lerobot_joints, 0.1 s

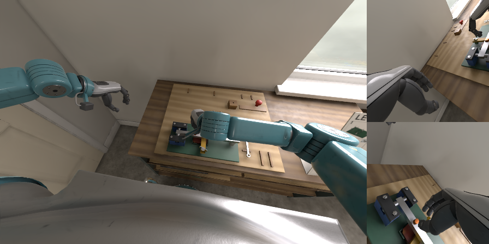R joints 64 20 -85 121 23 -92 77, 396 2 126, 0 0 -100, 96 27 0, 21, tips 15 29 124, 24 65 125, 6 65 125. L joints 100 88 -105 131 63 -48 33, 411 320 199, 0 0 -100, -94 34 0, 33, tips 15 -23 124, 23 -70 126, 7 -71 126. Torso joints 327. Base. Camera 130 12 588, 53 9 -85, 17 -99 0
{"right_j1.pos": 63.5, "right_j2.pos": 20.2, "right_j3.pos": -84.8, "right_j4.pos": 121.0, "right_j5.pos": 23.5, "right_j6.pos": -92.5, "right_j7.pos": 77.0, "right_grip.pos": 22, "right_thumb_x.pos": 15.2, "right_thumb_y.pos": 28.7, "right_thumb_z.pos": 124.1, "right_index_x.pos": 23.9, "right_index_y.pos": 64.7, "right_index_z.pos": 125.1, "right_middle_x.pos": 5.9, "right_middle_y.pos": 65.1, "right_middle_z.pos": 125.2, "left_j1.pos": 99.9, "left_j2.pos": 87.6, "left_j3.pos": -105.3, "left_j4.pos": 131.1, "left_j5.pos": 62.9, "left_j6.pos": -48.2, "left_j7.pos": 33.0, "left_grip.pos": 35, "left_thumb_x.pos": 15.1, "left_thumb_y.pos": -22.6, "left_thumb_z.pos": 124.4, "left_index_x.pos": 23.5, "left_index_y.pos": -70.4, "left_index_z.pos": 125.7, "left_middle_x.pos": 6.7, "left_middle_y.pos": -71.3, "left_middle_z.pos": 125.7, "t1.pos": 326.7, "forward.pos": 0.0, "left.pos": 0.0, "turn_left.pos": 0.0}

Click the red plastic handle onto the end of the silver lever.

{"right_j1.pos": 63.7, "right_j2.pos": 20.1, "right_j3.pos": -84.5, "right_j4.pos": 121.3, "right_j5.pos": 24.0, "right_j6.pos": -93.0, "right_j7.pos": 76.9, "right_grip.pos": 23, "right_thumb_x.pos": 15.4, "right_thumb_y.pos": 28.6, "right_thumb_z.pos": 124.1, "right_index_x.pos": 23.8, "right_index_y.pos": 65.3, "right_index_z.pos": 125.2, "right_middle_x.pos": 5.9, "right_middle_y.pos": 65.1, "right_middle_z.pos": 125.2, "left_j1.pos": 99.9, "left_j2.pos": 87.6, "left_j3.pos": -105.3, "left_j4.pos": 131.1, "left_j5.pos": 62.9, "left_j6.pos": -48.2, "left_j7.pos": 33.0, "left_grip.pos": 35, "left_thumb_x.pos": 15.0, "left_thumb_y.pos": -22.3, "left_thumb_z.pos": 124.4, "left_index_x.pos": 23.4, "left_index_y.pos": -70.4, "left_index_z.pos": 125.7, "left_middle_x.pos": 6.6, "left_middle_y.pos": -71.5, "left_middle_z.pos": 125.7, "t1.pos": 326.7, "forward.pos": 0.0, "left.pos": 0.1, "turn_left.pos": 0.0}
